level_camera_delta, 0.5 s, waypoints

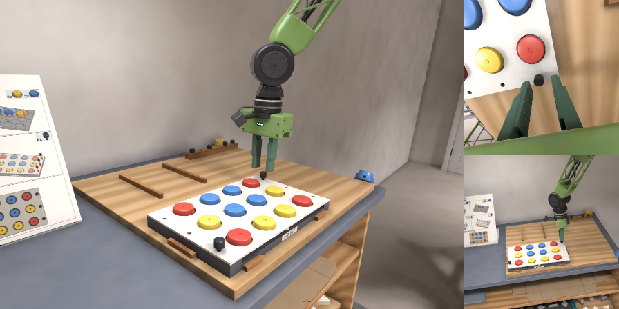R 84 235 701, 0 100 0, -75 0 66, 30. Base. Camera 301, 1 28 96, 100 -5 0

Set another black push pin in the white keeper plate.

R446490692500500500500 B500500500
